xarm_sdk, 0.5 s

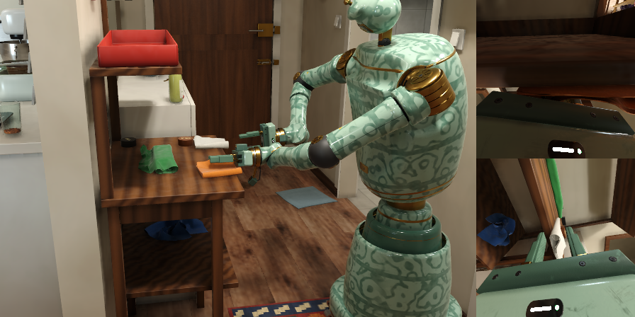R 499 -299 803, 100 2 -10, 10 -1 100, 40. L 636 -111 810, 100 -1 0, 0 97 25, 28. Base. Camera 848 1419 1324, -18 -93 -31, -98 19 0
right.set_servo_cartesian([498.6, -299.3, 803.4, 95.5, -0.5, 90.8])
right.set_gripper_position(312)
left.set_servo_cartesian([636.2, -111.0, 810.2, 89.4, 75.4, 89.1])
left.set_gripper_position(214)
base.move(0.0, 0.0, 0.0)

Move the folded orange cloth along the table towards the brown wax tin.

right.set_servo_cartesian([498.5, -299.2, 803.5, 95.5, -0.5, 90.8])
left.set_servo_cartesian([635.4, -118.9, 811.5, 90.2, 85.3, 89.9])
left.set_gripper_position(237)
base.move(0.0, -0.1, 0.0)
